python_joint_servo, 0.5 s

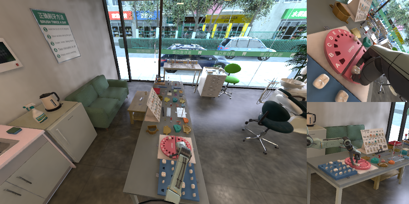R joints 22 10 85 7 -57 -31, 625 -188 28, 1 -21 -98, 100 7 0, 16, tips 19 32 148, 21 78 150, 9 54 75, -14 52 67. Torso joints 819. Base. Head 5 36. Camera 117 7 939, 81 7 -59, 8 -100 0
arm.servo_j([0.378, 0.179, 1.483, 0.127, -0.998, -0.547])
arm.gripper.move(0.016)
arm.move_thumb(0.019, 0.032, 0.148)
arm.move_index(0.021, 0.078, 0.150)
arm.move_middle(0.009, 0.054, 0.075)
arm.move_ring(-0.014, 0.052, 0.067)
torso.move(0.819)
base.move(0.000, 0.000, 0.000)
head.move(0.085, 0.626)

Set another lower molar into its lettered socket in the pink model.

arm.servo_j([0.384, 0.170, 1.566, 0.143, -1.079, -0.570])
arm.gripper.move(0.025)
arm.move_thumb(0.019, 0.025, 0.148)
arm.move_index(0.020, 0.086, 0.150)
arm.move_middle(0.009, 0.052, 0.083)
arm.move_ring(-0.014, 0.049, 0.074)
